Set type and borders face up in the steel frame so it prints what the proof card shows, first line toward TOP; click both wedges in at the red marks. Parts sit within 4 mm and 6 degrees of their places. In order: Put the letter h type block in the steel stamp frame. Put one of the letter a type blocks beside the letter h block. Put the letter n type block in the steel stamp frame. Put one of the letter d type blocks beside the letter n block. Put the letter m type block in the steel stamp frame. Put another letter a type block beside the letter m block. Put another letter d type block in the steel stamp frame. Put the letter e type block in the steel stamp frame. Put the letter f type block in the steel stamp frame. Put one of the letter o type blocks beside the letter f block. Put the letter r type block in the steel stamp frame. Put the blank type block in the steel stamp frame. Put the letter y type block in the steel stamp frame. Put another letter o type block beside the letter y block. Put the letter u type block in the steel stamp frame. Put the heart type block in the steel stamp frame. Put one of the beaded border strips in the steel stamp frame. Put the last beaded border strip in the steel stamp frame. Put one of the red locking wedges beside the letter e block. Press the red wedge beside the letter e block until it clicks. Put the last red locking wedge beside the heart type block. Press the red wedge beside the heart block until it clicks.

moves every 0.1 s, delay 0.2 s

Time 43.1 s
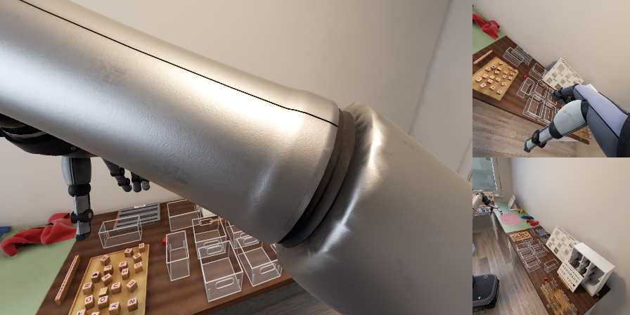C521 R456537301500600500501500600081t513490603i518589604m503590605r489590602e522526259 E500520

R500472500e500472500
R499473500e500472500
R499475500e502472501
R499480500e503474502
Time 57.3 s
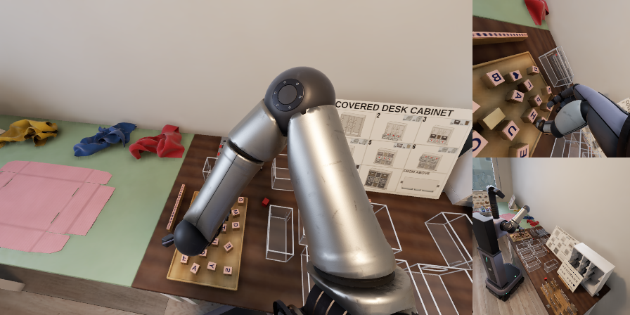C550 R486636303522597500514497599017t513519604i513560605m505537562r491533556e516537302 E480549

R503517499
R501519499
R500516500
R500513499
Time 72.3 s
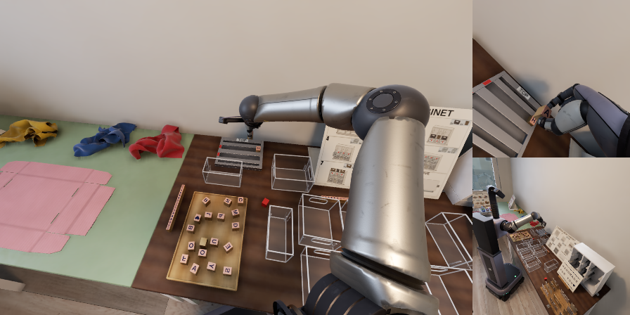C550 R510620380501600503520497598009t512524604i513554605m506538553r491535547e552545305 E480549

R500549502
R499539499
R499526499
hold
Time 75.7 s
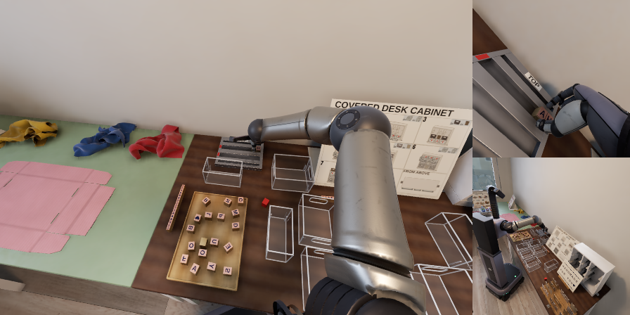C550 R515641384501600503517497599016t512519604i513558605m506538553r491535547e549557309 E480549

R485451464500481500500m500500505r500500505e532473477
R478466447500471499500m500501504r500500504e538480474
R473481435500464499500
R469492427500459500500
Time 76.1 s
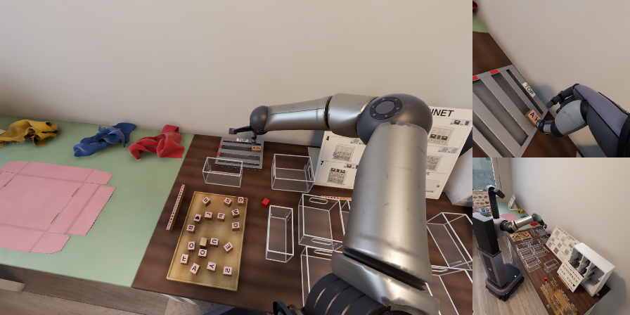C550 R512626378500600504503496600016t512519604i513560605m506536560r491534554e555548304 E480549

R467498424500456500500
R466500422499455500500
R467500422499455500500e520498484
R468500425499457500500
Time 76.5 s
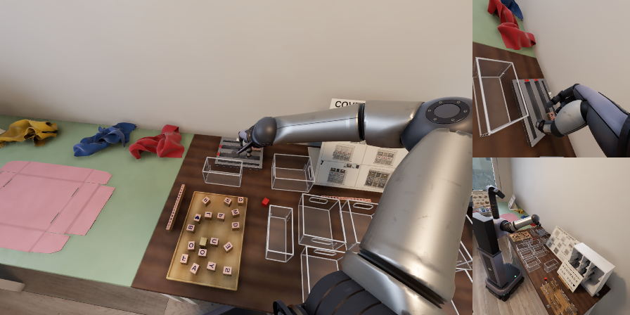C550 R502622356499600504461496592017t512519604i513560605m506537562r491534555e567545297 E480549

R471502431500461500500
R476510445500469500500
R482520459499477500500
R489533476499486500500
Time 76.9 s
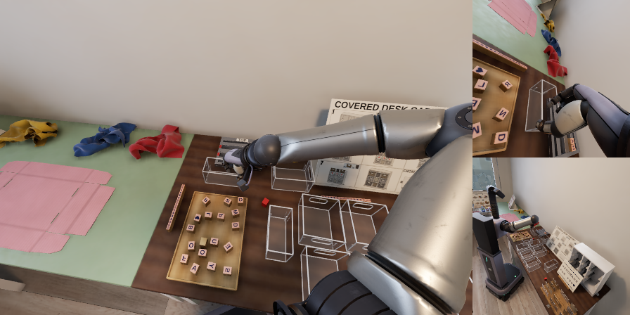C550 R493622333498600503424496565017t512519604i513560605m506537562r491534555e572544292 E480549

R494540488
R498538495
R499529498
R500517499
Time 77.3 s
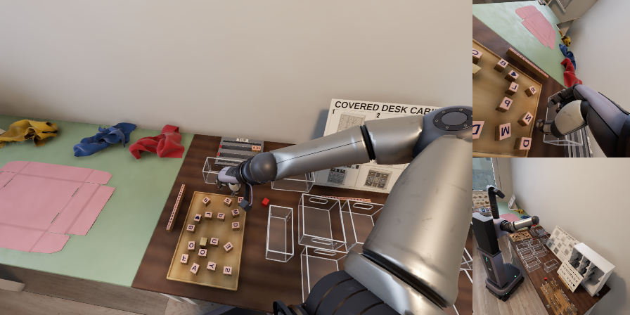C550 R489632325497600502415497552017t512519604i513560605m506537562r491534555e571547295 E480549

hold
hold
hold
hold
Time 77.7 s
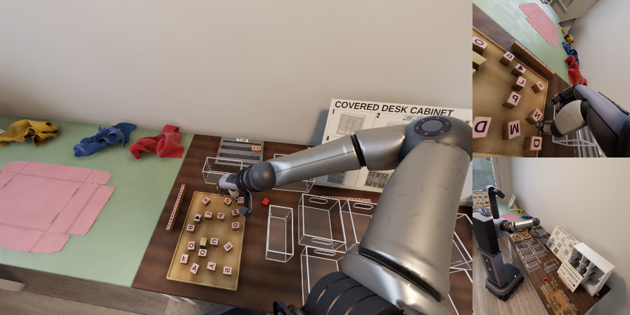C550 R489638325497600502415497552017t512519604i513560605m506537562r491534555e571553298 E480549

hold
R498504499
R498508499e501510503
R498514499e499514505
R499516500e499516505
R499515500e500514504
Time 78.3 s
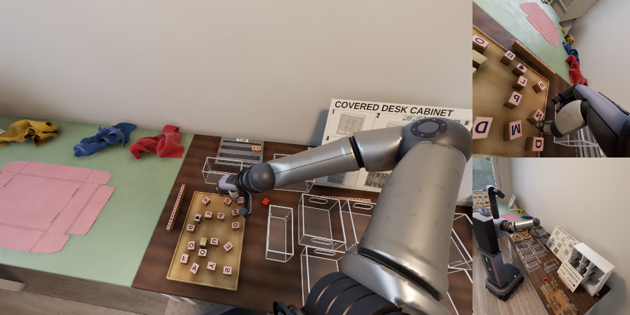C550 R489640325497600502415496552017t512519604i513560605m506537562r491534555e571554299 E480549

R500512500
hold
hold
R499501499
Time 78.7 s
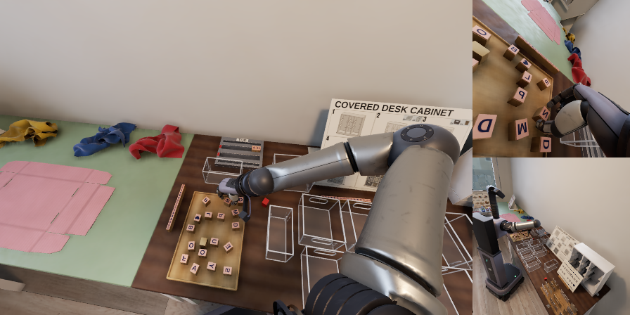C550 R489644325497600502415497552017t512519604i513560605m506537562r491534555e570559300 E480549

hold
hold
hold
hold
hold
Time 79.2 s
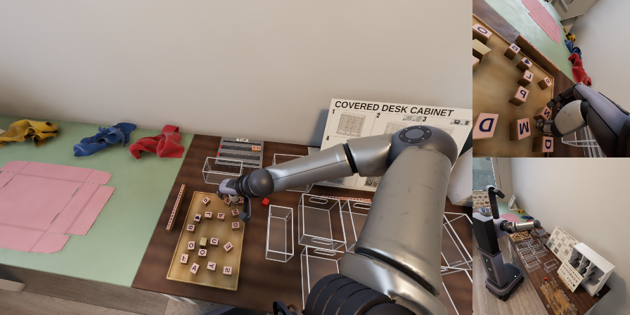C550 R489645325497600502415496552017t512519604i513560605m506537562r491534555e571560300 E480549

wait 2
Rt501505500i500495500
hold
Rt500505500
Rt500504500i500495500
Rt500501500i500495500
Rt500503499i500496499
Rt501507498i501493498m500500499r500500498
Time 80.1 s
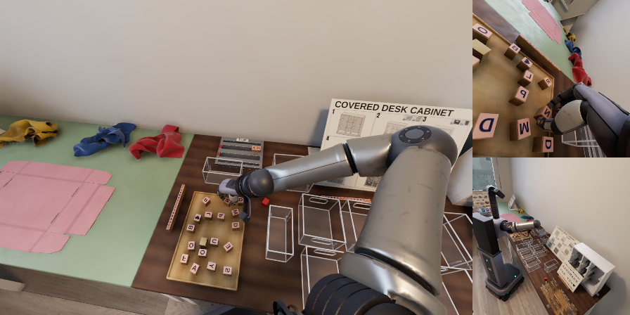C550 R489645325497600502415496552010t513523605i513556606m506537562r491534555e571560300 E480549

Rt501512496i502490496m500500497
R499495500t501511497r500500497
R499486500t501512497i502489497m500500497
R499471499i501489497m500500497r500500498
R499455499r500500498e503461485
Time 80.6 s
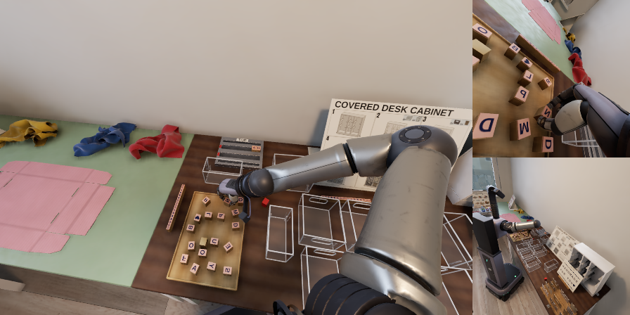C550 R489645325497600502415496552008t513524604i513554605m506537559r491534553e571560300 E480549

R500445501500501500500m500500497r500500498e501455480
R501444505500503500500e500455478
R505455516500509500500m500500498r500501498
R509472531499517500500m500500498r500501498
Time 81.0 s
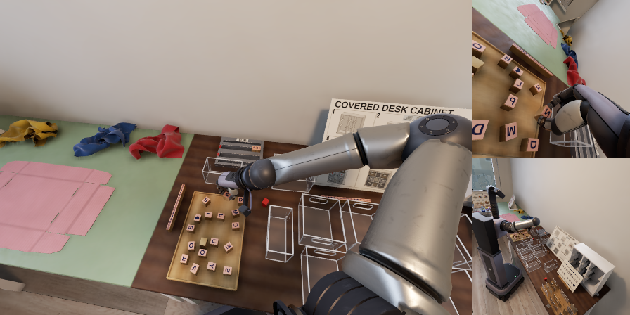C550 R489634325497600502415496552008t513524604i513554605m506537556r491534551e571550296 E480549

R514486548499527500500
R518495563500535500500
R521498573500540499500m500501499r500501498
R523499577501543499500e478505518
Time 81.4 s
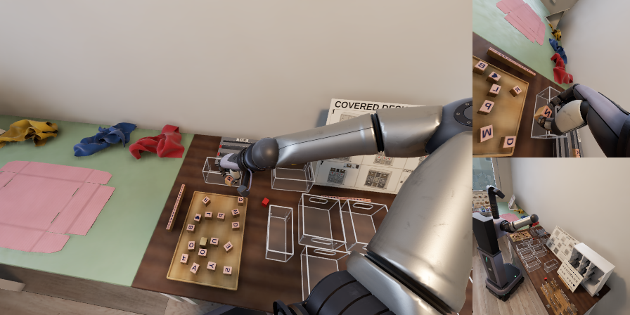C550 R491622333497600502423496564008t513524604i513554605m506537554r491535549e570542293 E480549

R523500579501544500500e471505521
R523502580501545500500e466509524
R522508577501543500500
R520519571501539500500
